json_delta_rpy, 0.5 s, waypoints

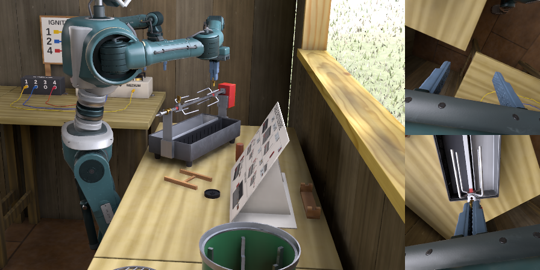R 481 81 274, 1 1 -100, -74 67 0, 4. L 303 370 264, 0 0 -100, -99 17 0, 76. Base. Camera -183 -1883 705, 29 91 -31, 96 -29 2

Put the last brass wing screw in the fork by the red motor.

{"right": {"position": {"x": 3.1, "y": 0.7, "z": -14.4}, "rotation": {"roll": -0.5, "pitch": 0.5, "yaw": 0.1}, "grip": 0.00}, "left": {"position": {"x": -0.2, "y": 0.2, "z": -0.3}}, "base": {"forward": -0.1, "left": 0.1, "turn_left": 0.0}}
